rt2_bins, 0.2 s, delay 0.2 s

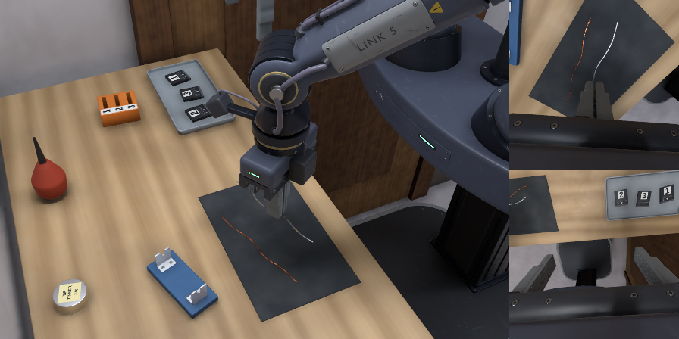R 430 -114 234, 0 0 -100, 0 -100 0, 110. L 489 122 70, 0 0 -100, -85 -53 0, 1. Camera 728 575 631, -30 -66 -69, -91 41 1

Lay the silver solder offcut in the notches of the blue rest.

0 128 128 128 128 128 128 0 162 135 126 128 128 128 243
